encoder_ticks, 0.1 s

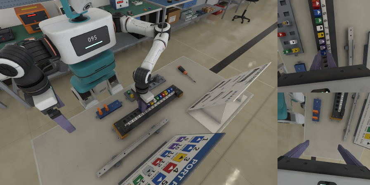R joints 122 67 -99 118 -70 102 -31, 365 -298 248, 0 0 -100, 99 -12 0, 128. L joints 92 15 -103 87 -87 78 -26, 469 32 57, 0 0 -100, 99 -12 0, 21. Torso joints 344. Base. Camera 750 -260 679, -47 45 -76, 70 71 -1
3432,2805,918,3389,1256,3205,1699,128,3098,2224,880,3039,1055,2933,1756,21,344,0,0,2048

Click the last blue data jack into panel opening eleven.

3431,2805,918,3389,1256,3204,1699,128,3098,2224,880,3040,1055,2933,1757,32,344,0,0,2048
